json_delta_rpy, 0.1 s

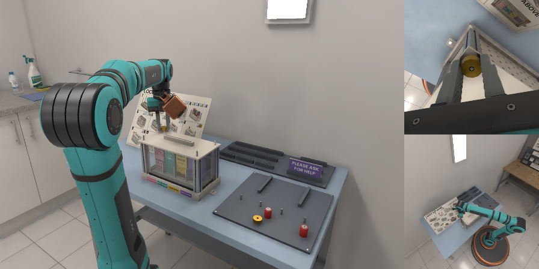R 480 129 1000, 0 0 -100, 61 -79 0, 24. Base. Camera -402 -427 1377, 85 37 -37, 40 -92 -1

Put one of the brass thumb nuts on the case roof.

{"arm": {"position": {"x": 0.1, "y": 0.2, "z": -0.6}, "grip": 0.36}}
